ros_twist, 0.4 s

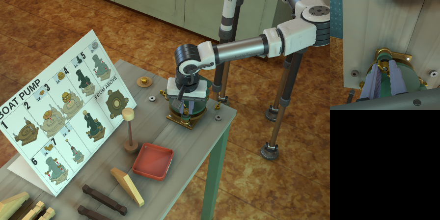R 722 -179 863, -12 -1 -99, 16 -99 -1, 16. Camera 1557 1 1787, -65 -19 -74, -29 96 0

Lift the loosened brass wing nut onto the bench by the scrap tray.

twist: {linear: {x: 0.007, y: -0.001, z: 0.067}, angular: {x: 0.00, y: 0.00, z: 0.00}}
gripper: {position: 0.000}
